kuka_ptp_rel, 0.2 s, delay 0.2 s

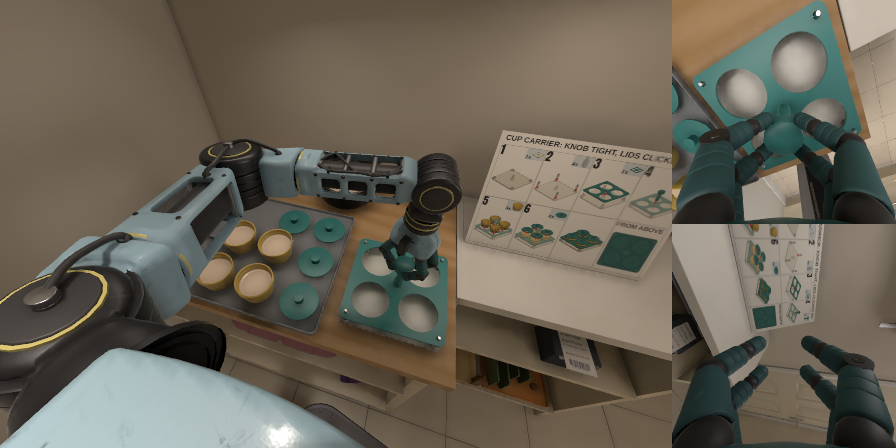R joints -34 29 31 135 49 -31 -7, 471 -375 630, 98 8 -20, 20 2 98, 36, tips 19 -26 131, 19 26 131, -19 26 131, -19 -26 131. L joints 78 30 -82 102 80 -94 148, 444 71 544, 0 1 -100, -22 -97 -1, 20, tips 19 17 129, 19 -19 130, -19 -18 130, -19 17 130. Torso joints 713. Base. Head 32 49. Camera 119 40 1011, 56 34 -75, 52 -85 0

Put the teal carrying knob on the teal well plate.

R: GRIP(35.5)
L: PTP_REL {A1 0.52, A2 -0.11, A3 -0.57, A4 -0.11, A5 0.36, A6 0.12, A7 -23.98}
L: GRIP(4.1)
L: SET_thumb({thumb_x 0.0, thumb_y -2.1, thumb_z -1.5})
L: SET_index({index_x 0.0, index_y 3.6, index_z -3.0})
L: SET_middle({middle_x 0.0, middle_y 3.7, middle_z -3.6})
L: SET_ring({ring_x 0.0, ring_y -3.2, ring_z -3.6})
